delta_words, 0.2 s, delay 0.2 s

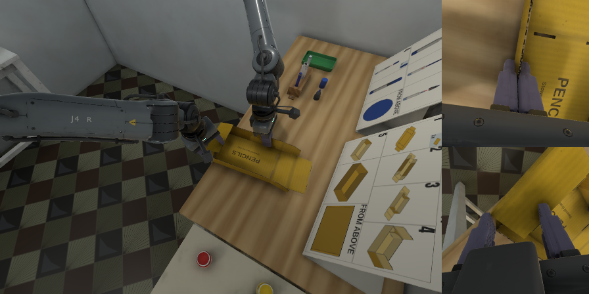R -49 575 370, 27 94 20, 79 -33 52, 57. L 140 616 412, 21 97 -13, -42 -3 -91, 5. Base. Camera 1445, -3 84 54, 100 4 0

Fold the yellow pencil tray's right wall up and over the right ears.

R left 7 down 1 near 2 tipaway 1 cw 2 tipright 3 open 1 L left 6 down 1 cw 1 tipleft 1 close 5 B500500500
